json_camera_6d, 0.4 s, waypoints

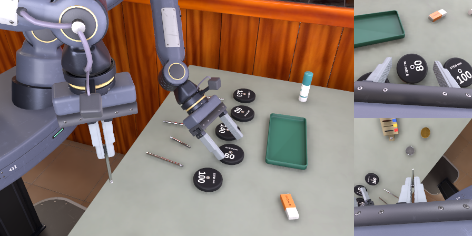R -115 49 557, 1 79 61, -95 19 -23, 5. L 131 67 881, 63 78 3, -59 50 -63, 83. Camera 628, -2 -79 -61
{"right": {"position": [-0.115, 0.049, 0.557], "rotation": [0.296, 0.579, -0.759, -0.955, 0.191, -0.227], "gripper": 0.005}, "left": {"position": [0.131, 0.067, 0.881], "rotation": [0.505, -0.384, -0.773, -0.590, 0.501, -0.634], "gripper": 0.083}}

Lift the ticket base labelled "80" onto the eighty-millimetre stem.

{"right": {"position": [-0.115, 0.049, 0.556], "rotation": [0.841, 0.320, -0.437, -0.542, 0.519, -0.661], "gripper": 0.000}, "left": {"position": [0.136, 0.083, 0.889], "rotation": [0.503, -0.385, -0.774, -0.590, 0.502, -0.633], "gripper": 0.083}}
